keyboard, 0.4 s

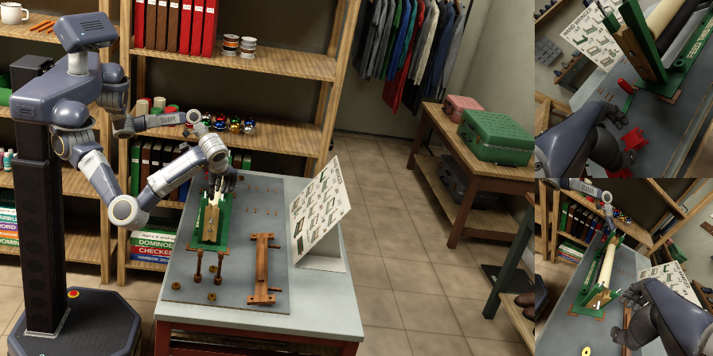R -48 836 1463, -2 100 0, 31 0 95, 42, tips 15 18 124, 21 75 125, 3 76 125, -12 76 122, -27 78 109. L -101 1056 2052, 0 100 0, -91 0 41, 43, tips 15 -18 124, 23 -76 125, 6 -76 126, -10 -40 66, -21 -39 59. Base. Camera 1114, 7 46 89, 99 -14 0

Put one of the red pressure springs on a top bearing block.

L> f27 x11 thumb 0 -8 0 index 0 8 0 middle 0 9 -1
